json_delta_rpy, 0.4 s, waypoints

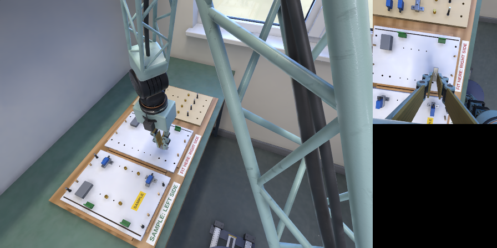R 402 493 102, 2 1 -100, 0 -100 -1, 15. Camera 50 238 750, 59 24 -77, 38 -93 0

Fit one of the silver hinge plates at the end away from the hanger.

{"arm": {"position": {"x": -38.6, "y": -11.4, "z": -18.9}, "rotation": {"roll": -0.5, "pitch": 1.2, "yaw": 0.0}, "grip": 0.00}}
